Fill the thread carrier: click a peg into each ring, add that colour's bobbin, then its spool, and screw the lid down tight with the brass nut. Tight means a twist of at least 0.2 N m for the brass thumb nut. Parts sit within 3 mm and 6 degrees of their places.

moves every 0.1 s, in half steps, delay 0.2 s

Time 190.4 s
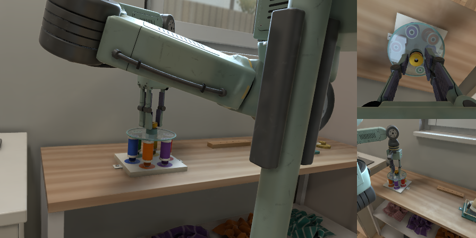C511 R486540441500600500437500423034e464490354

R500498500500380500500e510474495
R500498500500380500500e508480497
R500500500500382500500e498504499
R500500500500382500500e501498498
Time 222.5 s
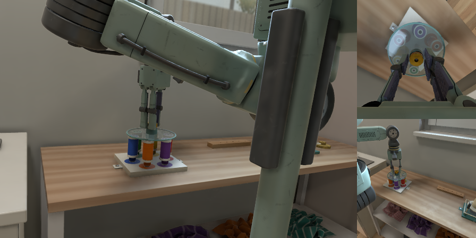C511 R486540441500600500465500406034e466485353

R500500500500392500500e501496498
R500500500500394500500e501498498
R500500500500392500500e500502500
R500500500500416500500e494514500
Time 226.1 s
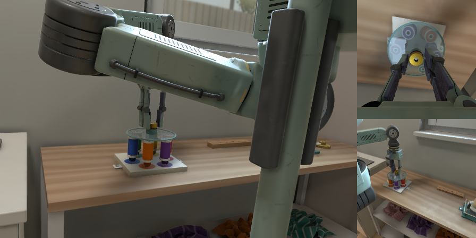C511 R486540441500600499422500437034e463494355

R502500501502402501500
R500500500500408500500
R500500500500440500500
hold
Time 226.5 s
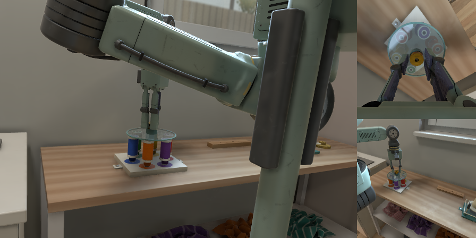C511 R486540441500600500481500402034e465487354

R500500500500496500500
R500500500500500500485
hold
hold
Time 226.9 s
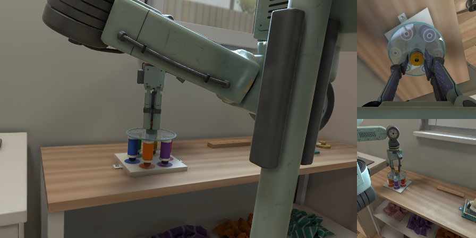C511 R486540441500600500499500400034e466484353

hold
R500500500
hold
R500500500500506500500
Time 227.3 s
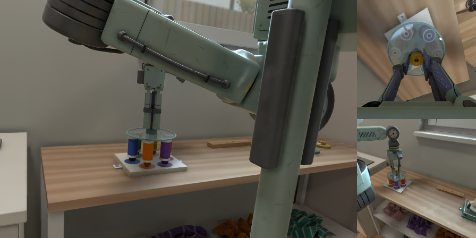C511 R486540441500600500499500400028e466484353

R500500500500538500500
R500500500500576500500
R501500498500598500500e488536505
R501500498500600500500
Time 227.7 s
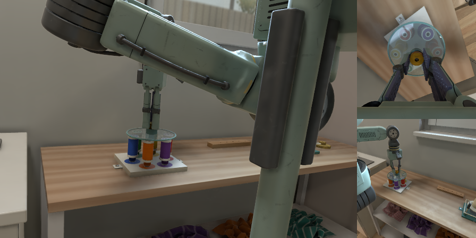C511 R486540441500600500483500402028e466485354

R498500499500602500500
R497500500500594500500
R499500502500562500500
hold
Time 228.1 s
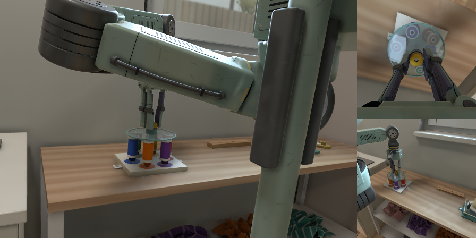C511 R486540441500600500424500435028e463493355

R498500499500506500500
hold
hold
R498500499500534500500e508474494
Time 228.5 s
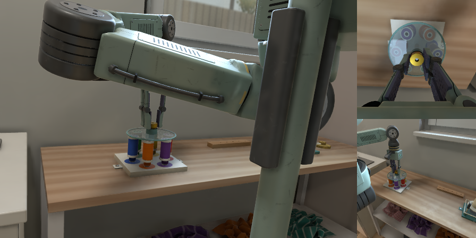C511 R486540441500600500412500452027e462496356

R498500499500564500500
R498500499500554500500
hold
hold
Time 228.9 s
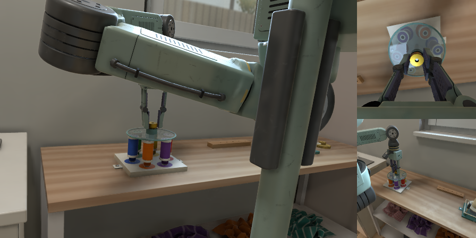C511 R486540441500600500403500477028e463494355

hold
R499500502502500501510
R499500502502500501507
R499500502
